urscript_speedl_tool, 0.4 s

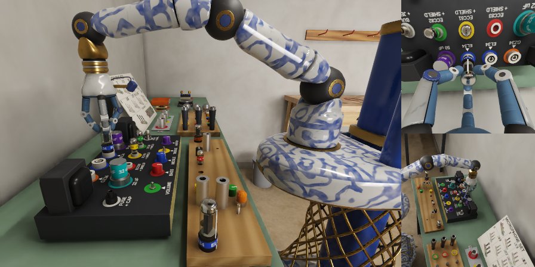R -268 171 549, 1 100 -1, -52 0 -85, 22, tips 0 -18 145, 17 10 145, -17 9 145. Base. Camera 318, 0 32 95, 100 -1 0

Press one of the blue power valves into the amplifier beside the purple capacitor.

speedl(in_tool([0.001, 0.001, 0.002, 0.00, 0.00, 0.00]), a=5)
rq_move(208)
set_thumb([0.000, -0.064, 0.031])
set_index([0.078, 0.045, 0.052])
set_middle([-0.080, 0.045, 0.051])
set_base([0.000, 0.000, 0.000])
